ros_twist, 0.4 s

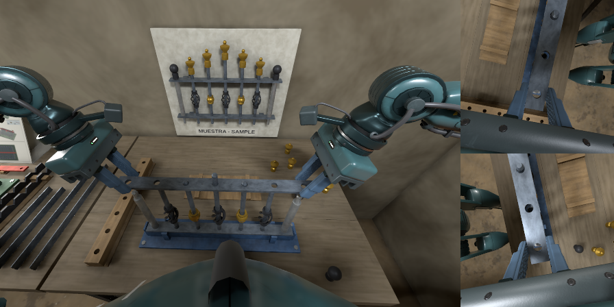R 337 -154 265, 1 34 -94, 100 -3 0, 30. L 349 216 264, -1 -35 -94, -100 3 0, 30. Base. Head 0 43. Camera 112 0 565, 73 0 -69, 0 -100 0

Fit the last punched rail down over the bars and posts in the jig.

right_twist: {linear: {x: 0.000, y: 0.000, z: -0.025}, angular: {x: 0.00, y: 0.00, z: 0.00}}
right_gripper: {position: 0.000}
left_twist: {linear: {x: -0.002, y: 0.000, z: -0.025}, angular: {x: 0.00, y: 0.00, z: 0.00}}
left_gripper: {position: 0.001}
cmd_vel: {linear: {x: 0.000, y: 0.000}, angular: {z: 0.000}}
head: {pan: 0.00, tilt: 0.00}
